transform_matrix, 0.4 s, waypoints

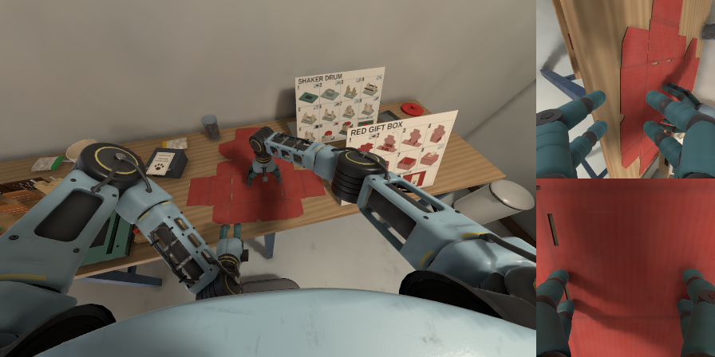R 545 -26 21, -1 0 -100, 0 100 0, 112, tips 19 -66 131, 19 66 131, -19 66 131, -19 -66 131. L 296 85 84, 71 0 -71, 71 0 71, 40, tips 19 28 131, 19 -28 131, -19 -28 131, -19 28 131. Base. Head -5 56. Camera 125 -6 649, 55 -5 -83, -9 -100 0
right matrix: -1.000 0.000 -0.006 0.545 0.000 1.000 -0.002 -0.026 0.006 -0.002 -1.000 0.021; gripper: 0.112; thumb: 0.019 -0.066 0.131; index: 0.019 0.066 0.131; middle: -0.019 0.066 0.131; ring: -0.019 -0.066 0.131
left matrix: -0.002 0.706 0.708 0.296 1.000 0.002 0.001 0.085 -0.001 0.708 -0.706 0.084; gripper: 0.040; thumb: 0.019 0.028 0.131; index: 0.019 -0.028 0.131; middle: -0.019 -0.028 0.131; ring: -0.019 0.028 0.131
base: 0.000 0.000 0.000
head: -0.087 0.978

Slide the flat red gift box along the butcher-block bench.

right matrix: -1.000 0.000 -0.003 0.545 0.000 1.000 -0.001 -0.026 0.003 -0.001 -1.000 0.015
left thumb: 0.019 0.028 0.130
